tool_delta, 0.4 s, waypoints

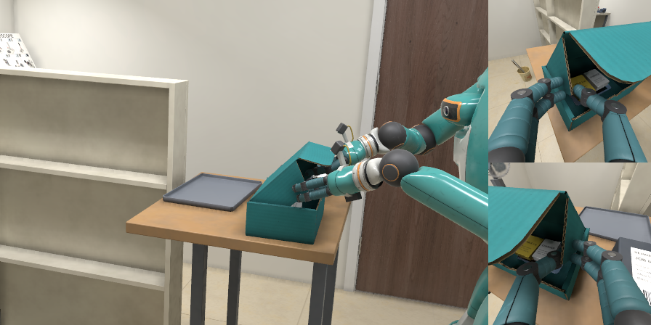R 188 335 1365, -90 42 -15, -16 0 99, 1, tips 0 -9 145, 12 11 147, -12 7 146. L 153 328 1153, -65 42 64, 70 -1 72, 13, tips 0 14 146, 12 -18 148, -12 -13 147. Base. Camera 447, 1 23 97, 100 -5 0

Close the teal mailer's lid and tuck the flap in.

R498500501500499500499t500507497i500495499m500495498 L497506454500500500556t500529500i500476499m500471500 B500500500
